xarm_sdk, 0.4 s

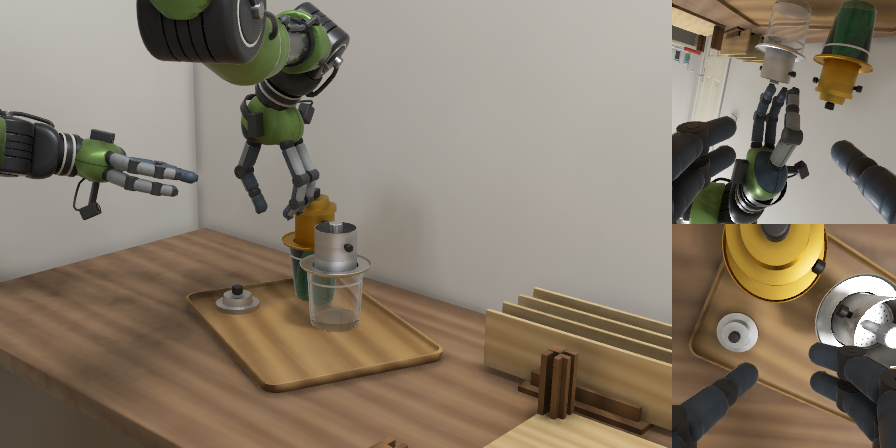R 575 64 168, 3 -4 -100, 16 -99 5, 36, tips 0 -27 146, 12 26 147, -12 26 147. L 503 187 196, 50 -85 -18, 83 53 -15, 68, tips 0 43 146, 12 -42 147, -12 -42 147. Base. Camera -383 -857 532, 73 62 -28, 65 -76 1
right.set_servo_cartesian([574.6, 63.6, 167.7, 177.4, -1.6, 9.2])
right.set_gripper_position(243)
right.move_thumb(0.0, -27.3, 145.6)
right.move_index(11.5, 26.0, 146.5)
right.move_middle(-11.5, 26.0, 146.8)
left.set_servo_cartesian([503.4, 186.9, 195.6, -139.1, 76.3, 162.4])
left.set_gripper_position(457)
left.move_thumb(0.0, 42.8, 145.7)
left.move_index(11.5, -41.8, 146.6)
left.move_middle(-11.5, -42.2, 146.7)
base.move(0.0, 0.0, 0.0)

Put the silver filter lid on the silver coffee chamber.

right.set_servo_cartesian([569.6, 87.3, 159.9, 178.9, -1.5, -9.9])
right.move_thumb(0.0, -27.5, 145.5)
right.move_index(11.5, 26.2, 146.4)
right.move_middle(-11.5, 26.2, 146.8)
left.set_servo_cartesian([499.2, 197.5, 201.1, -137.5, 76.5, 163.4])
left.set_gripper_position(461)
left.move_thumb(0.0, 43.5, 145.7)
left.move_index(11.5, -42.1, 146.7)
left.move_middle(-11.5, -42.5, 146.7)
base.move(0.1, 0.1, 0.0)
